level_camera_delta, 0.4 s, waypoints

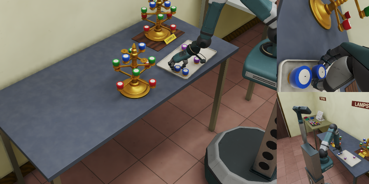R 222 1207 1586, -3 95 31, -100 0 -9, 34, tips 15 23 124, 24 72 125, 6 72 125. Base. Camera 1240, 0 66 75, 100 0 0

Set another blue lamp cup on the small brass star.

R501492500500500500483t501512497i499494499m500494499 B500500500
